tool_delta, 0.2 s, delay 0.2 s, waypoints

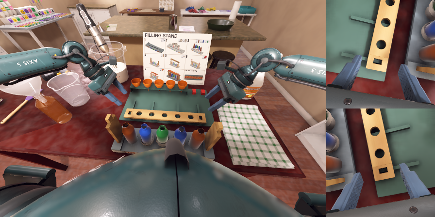R 199 335 318, -46 88 4, 9 0 100, 63. L -185 335 351, 47 88 -5, -9 -1 -100, 63. Base. Head 5 50. Camera 472, 0 76 65, 100 0 0

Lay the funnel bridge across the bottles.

R481500535500501500500 L481500535500501500500 B500500500 E500496
